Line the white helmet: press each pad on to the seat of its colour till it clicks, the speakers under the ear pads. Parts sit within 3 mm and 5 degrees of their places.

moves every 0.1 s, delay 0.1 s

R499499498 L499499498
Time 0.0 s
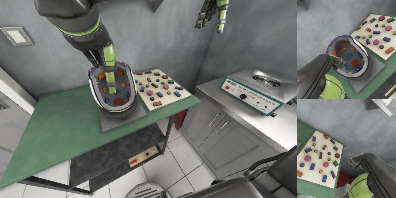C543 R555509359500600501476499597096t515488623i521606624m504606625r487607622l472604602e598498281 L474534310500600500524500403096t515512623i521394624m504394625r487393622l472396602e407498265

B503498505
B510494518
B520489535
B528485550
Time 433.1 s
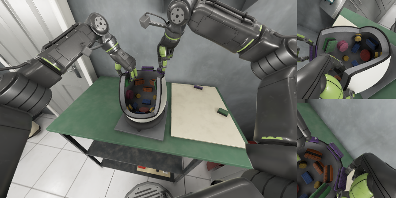C543 R516548361501600491485509598026t515519624i514577626m506544574r490540566l479539559e586523311 L472562357488596526406481527026t512479624i520438624m505438624r490457556l478458551e423536294

R498497497i501495499
R499496497
Ri500499500
Ri500502500
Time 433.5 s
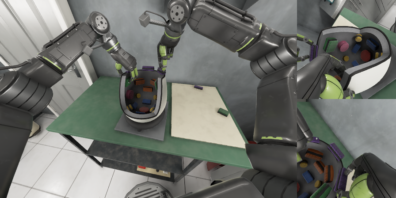C543 R516547360502599490485511598023t515519624i515571625m506544574r490540566l479539559e585522311 L473562357488596526406481527026t513479624i520438624m505438624r490457556l478458551e424536294

hold
hold
hold
R498493502500501500500t500505500i500497500
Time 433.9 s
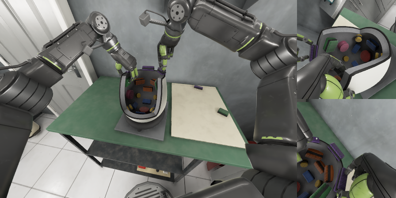C543 R516547360502599489485511598024t515519624i515573625m506544574r490540566l479539559e585522311 L473562357487596526406480527026t513479624i520438624m505438624r490457556l478458551e424536294

R496489506499502500500t501521496i502481496m500500498r500500498l500500498
R490493513497505499500t500508499i500493499m500500499r500500499l501500500
R484500520496509499500t502523493i503478493m500500497r500500498l500501498
R480505524495512499500t499490502i498510502m500500501r500500501l500500501e460495511
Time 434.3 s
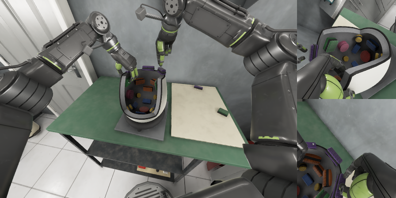C543 R513544365502599486491514599005t516532623i516562623m506544573r490540565l479539559e580520313 L473562357487596526406480527026t513479624i520438624m505438624r490457556l478458551e423536295

R479507526495513499500e456496510 Lt505446472
R480506524496513500500
R483506520497512500500
R487505515499510500500
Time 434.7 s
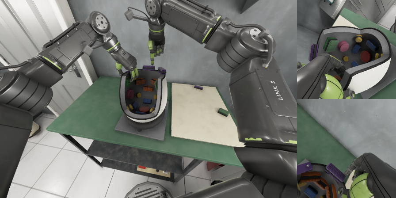C543 R504547376499597478510522597018t515524624i515570625m506544574r490540566l479539559e563519317 L473562357488596526406481527026t512479624i520438624m505437624r490457556l478458551e424536294

R490505511499509500500
R494505507500506500500
R496505503500503500500
hold
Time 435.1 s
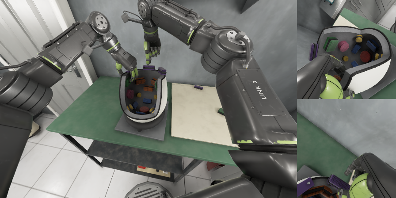C543 R500550381496597476521524595019t515523625i515571625m506544574r490540566l479539559e552520318 L473561357488596526406481527026t512479624i520438624m505437624r490457556l478458551e424536294

R500500498
hold
hold
R501500495502502500500
